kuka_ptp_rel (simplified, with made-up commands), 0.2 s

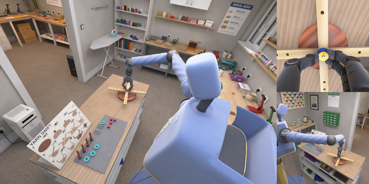R joints 97 50 -116 86 -70 6 -83, 821 -459 113, 0 0 -100, -87 -50 0, 19, tips 0 -22 176, 15 22 178, -15 18 177. Torso joints 843. Base. Camera 89 475 1093, 40 -65 -65, -78 -61 13

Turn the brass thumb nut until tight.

PTP_REL {A1 -1.83, A2 0.21, A3 3.17, A4 -0.59, A5 -2.09, A6 -1.21, A7 19.95}
GRIP(4.2)
